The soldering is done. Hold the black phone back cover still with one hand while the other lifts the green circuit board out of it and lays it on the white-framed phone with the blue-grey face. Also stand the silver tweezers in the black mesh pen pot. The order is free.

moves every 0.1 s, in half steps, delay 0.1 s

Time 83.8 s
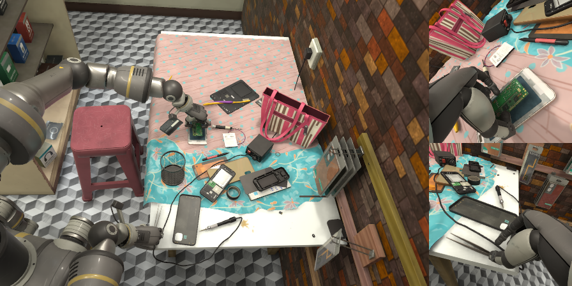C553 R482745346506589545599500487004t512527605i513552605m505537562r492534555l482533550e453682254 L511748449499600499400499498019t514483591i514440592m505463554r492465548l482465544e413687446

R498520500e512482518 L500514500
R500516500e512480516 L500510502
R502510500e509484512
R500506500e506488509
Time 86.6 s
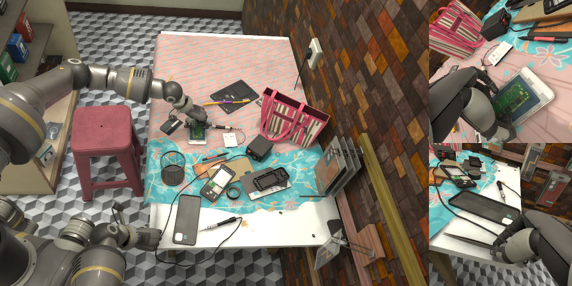C553 R482749346506590544599500487000t514534604i515545605m505538553r492535548l482535543e456676258 L511748449499600500400499498025t514486591i513435592m505464562r492466555l482467549e413688446

R500468500 L500448500
R500466500 L500454500
R500474500 L500464500
R500484502 L500480500
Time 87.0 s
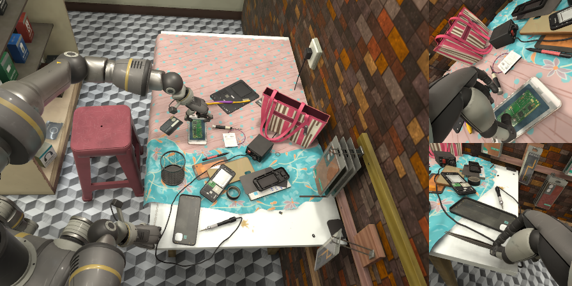C553 R482742346506589544599500487000t514534604i515545605m505538553r491535548l482535543e457673257 L512738449499600500400499498024t513486591i513435591m505464562r492466555l482467550e412683448

hold
L500498500
hold
hold
R500496502498498499500 L499496502
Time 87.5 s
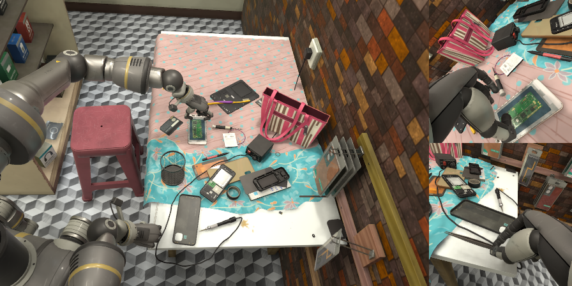C553 R482741347506589544599500487000t514534604i515545605m505538553r491535548l482535543e457671257 L512736449499600499400499498024t513486591i513435591m505464562r492466555l482467550e411682449

R501492504495494497500 L497490505
R504484509494490493500 L494482510
R507478513491486490500 L491472514
R508470519486482485500 L488464519
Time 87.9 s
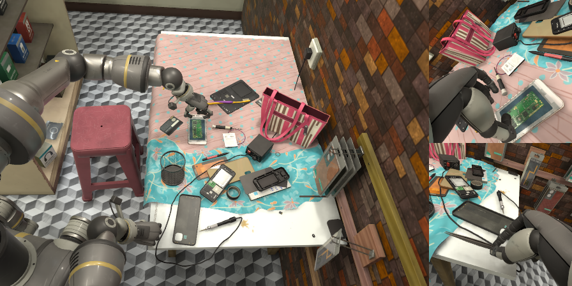C553 R482739347506590542600497491000t514534604i515545605m505538553r491535548l482535543e458669258 L511734450499600500400499498024t513486591i513435591m505464562r492466555l482467550e410681449

R507464523484478483500 L485460524
R510458524483474481500 L487462522
R512458524483472481500 L490468517
R510458524483472479500 L493476512
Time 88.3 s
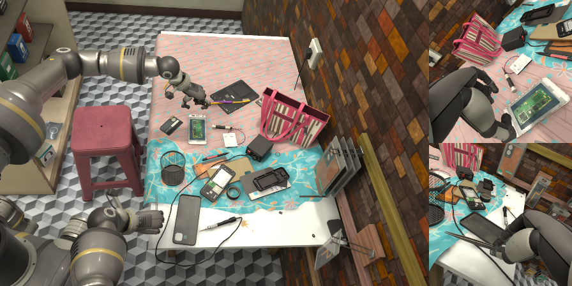C553 R484732352512594533599485508000t514534604i515545605m505538553r491535548l482535543e460661263 L508726454499600499400499498024t513486591i513435591m505464562r492466555l482467550e407680450

R510458524483474479500e503476514 L496486509
R510458524483474479500e500498502 L499494504
R512460524483474481500e500496502 L500498500
R510460524483474481500e501494506
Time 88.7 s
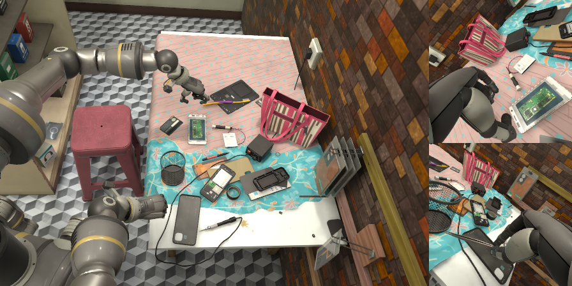C553 R486723357520595525592473530000t514534604i515545605m505538553r491535548l482535543e461656266 L507723456499600499400499498024t513486591i513435591m505464562r492466555l482467550e407680450

R509462529481474480500e501500504
R509466529481472480500e499512506
R512472532483472479500e500516508 L500500500
R510476535483474479500e501522512
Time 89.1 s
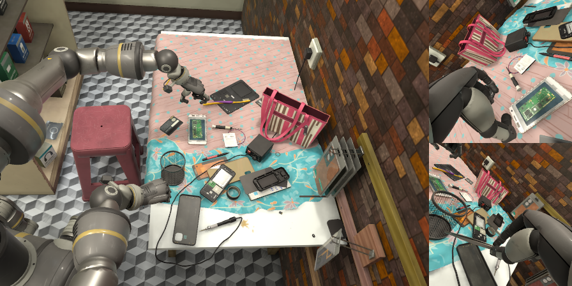C553 R489715362530594517579466551000t514534604i515545605m505538553r491535548l482535543e461656267 L507723456499600500400499498024t513486591i513435591m505464562r492466555l482467550e407680450

R509480539483474481500e500524516
R507484539483474481500e498524519
R509484539483472479500e499524521
R508486541483472479500e499524523
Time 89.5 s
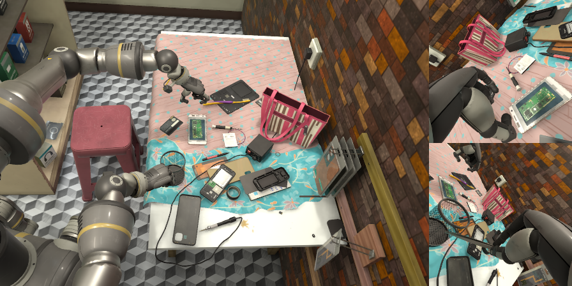C553 R491711370540591512562463569000t514534604i515545605m505538553r491535548l482535543e461660271 L507722456499600500400499498024t513486591i513435591m505464562r492466555l482467550e407680450

R509486541483474479500e500522525
R509486541483474479500e498522527
R509486539483474479500e498520525
R507486539481472480500e496518528
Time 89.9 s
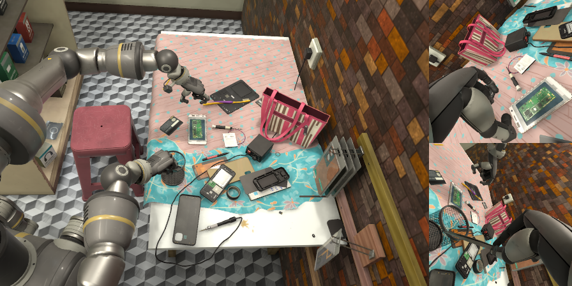C553 R493707379552585510541465584000t514534604i515545605m505538553r491535548l482535543e461665276 L507723456499600500400499498024t513486591i513435591m505464562r492466555l482467550e407680450

R509486539481472480500e496514528
R508486541483472479500e497504530
R509488539483474479500t503507498e501482531
R509490537483474479500e503474530
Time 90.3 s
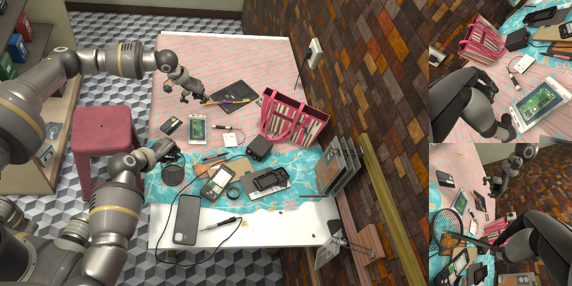C553 R495704387562578511518473594000t514534604i515545605m505538553r491535548l482535543e460667282 L507723456499600500400499498024t513486591i513435591m505464562r492466555l482467550e407680450

R508492533483474481500e500484529
R507494531483474481500e500482527
R507494529483474481500e500472527
R505498523486478485500e500468525
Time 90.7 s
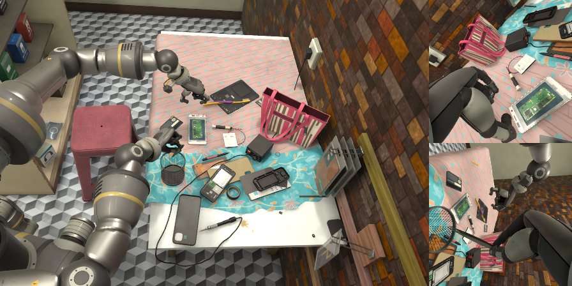C553 R497702395570570514496484599000t515533605i515545605m505538553r491535548l482535543e460663289 L507722456499600500400499498024t513486591i513435591m505464562r492466555l482467550e407680450

R504498518489484488500e499464521
R503498512492490492500e498468517
R502500508495492495500e499476513
hold
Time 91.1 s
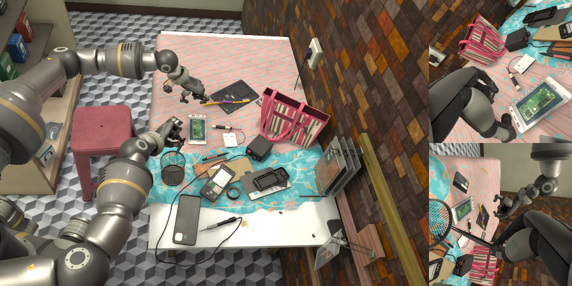C553 R498701399575564518483493598000t515533605i515545605m505538553r491535548l482535543e460656293 L507723456499600500400499498024t513486591i513435591m505464562r492466555l482467550e407680450

R500500500
hold
hold
R498518500
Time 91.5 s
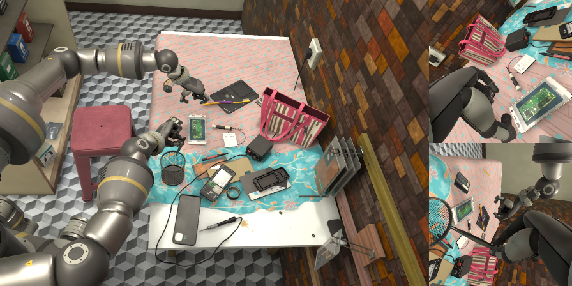C553 R499701399575564518481494598000t515533605i515545605m505538553r491535548l482535543e460654294 L507722456499600500400499498024t513486591i513435591m505464562r492466555l482467550e407680450

R498540500500500498500
R498564500499498496500
R498578500e490574500
R498580499501498498500e486576501
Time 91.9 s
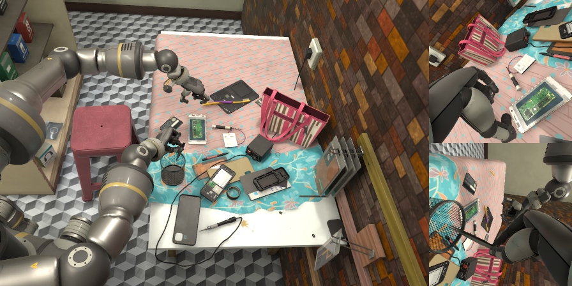C553 R498711399576562519480495598000t515533605i515545605m505538553r491535548l482535543e460660294 L507723456499600500400499498024t513486591i513435591m505464562r492466555l482467550e407680450

R500572498e486564501
R500556500e489546505
R498542500500500498500e491534504
R500526500
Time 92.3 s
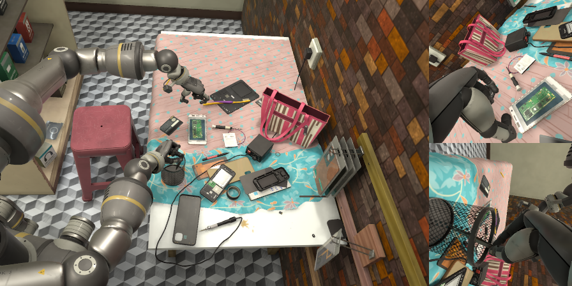C553 R498725399576562520479495598000t515533605i515545605m505538553r491535548l482535543e457674295 L507723456499600500400499498024t513486591i513435591m505464562r492466555l482467550e407680450

R500516500
R500510500
hold
hold
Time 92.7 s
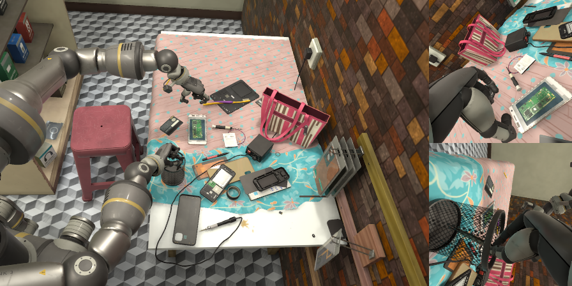C553 R498728399577561520479495598000t515533605i515545605m505538553r491535548l482535543e456677295 L507723456499600499400499498024t513486591i513435591m505464562r492466555l482467550e407680450

hold
Rt500504499i500496499
Rt501500500i500499500
Rt500499500i500501500
hold
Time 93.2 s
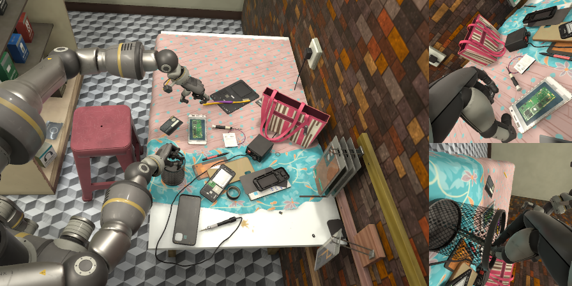C553 R498728399577561520479495598000t514532605i514547606m505538553r491535548l482535543e456677295 L507723456499600500400499498024t513486591i513435591m505464562r492466555l482467550e407680450

Rt500499500i500501500
hold
Rt501495499i500505499
Rt499495499i499505499m500501503r500500502l500499503
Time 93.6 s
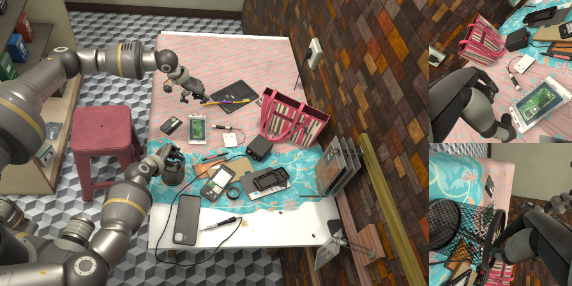C553 R498728399577561520479495598000t514531605i514548606m505538553r491535548l482535543e456677295 L507722456499600500400499498024t513486591i513435591m505464562r492466555l482467550e407680450

Rt499496500i499504500m500499506r500499505
Rt498498500m500499503l501498503
Rm500499505r500500503l501498503
Rm500499503r500500502
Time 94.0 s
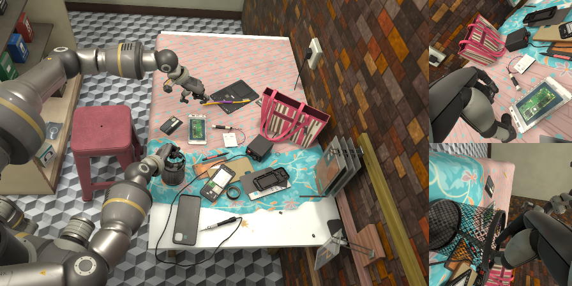C553 R498728399577561520479495598005t514527604i513553606m505537558r491534552l482533547e456677295 L507722456499600500400499498024t513486591i513435591m505464562r492466555l482467550e407680450

R500496500m500499503
R498492500t498499501m500500502r500500502l500500501
R498484499
R496474499r500500501
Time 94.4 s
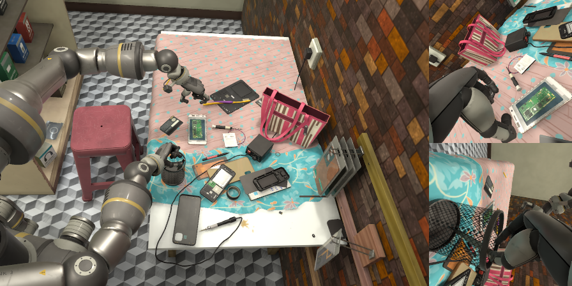C553 R498727399577561520479495598006t513526605i513553606m505536561r491534554l482532549e456677295 L507723456499600500400499498024t513486591i513435591m505464562r492466555l482467550e407680450

R493462497i499500500l500501501
R487456499t501500500
R483450496
R476444493e509472484
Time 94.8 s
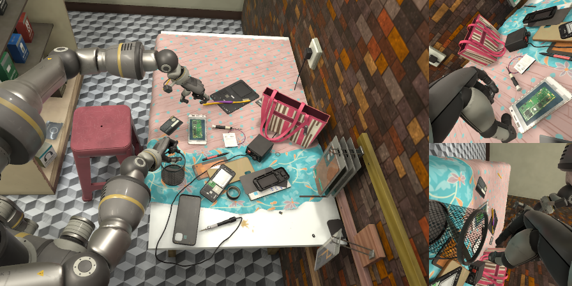C553 R496719399577561520479495598006t512526605i513553606m505536562r491534555l482533550e458672294 L507723456499600499400499498024t513486591i513435591m505464562r492466555l482467550e407680450

R476450493
R481464496
R489480498
R498492499
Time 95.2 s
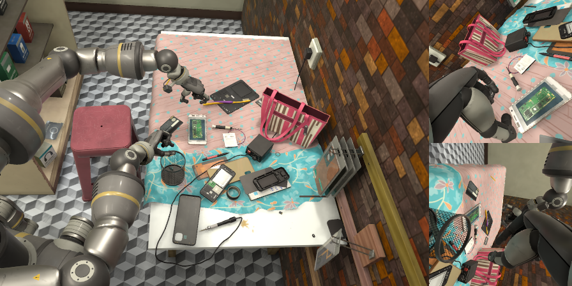C553 R491710398577561520479495598006t513526605i513553606m505536562r491534555l482533550e459666291 L507722456499600499400499498024t513486591i513435591m505464562r492466555l482467550e407680450

R500498500
hold
hold
hold
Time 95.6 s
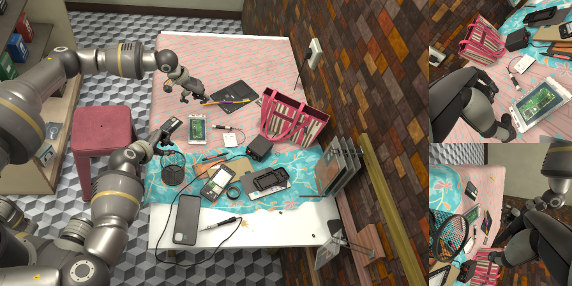C553 R491709398577561520479495598006t513526605i513553606m505536562r491534555l482533550e460665290 L507722456499600500400499498024t513486591i513435591m505464562r492466555l482467550e407680450

hold
hold
hold
hold
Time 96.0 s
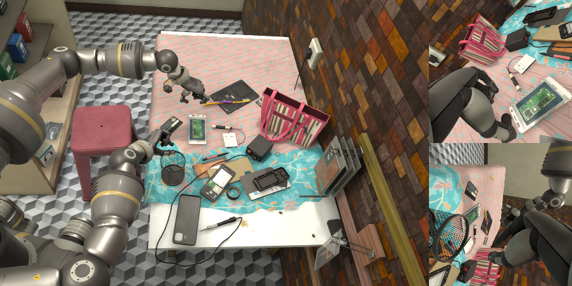C553 R491709398577561520479495598006t513526605i513553606m505536562r491534555l482533550e460665290 L507722456499600500400499498024t513486591i513435591m505464562r492466555l482467550e407680450

done
